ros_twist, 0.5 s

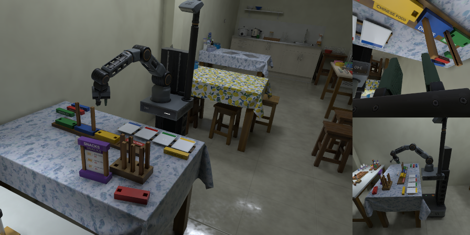R 572 -117 276, -28 -26 -92, 68 -74 0, 34. Base. Camera 1620 806 839, -83 -36 -42, -43 90 8

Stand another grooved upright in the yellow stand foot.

twist: {linear: {x: 0.039, y: 0.117, z: -0.001}, angular: {x: 0.02, y: 0.00, z: 0.73}}
gripper: {position: 0.034}
cmd_vel: {linear: {x: 0.000, y: 0.000}, angular: {z: 0.000}}
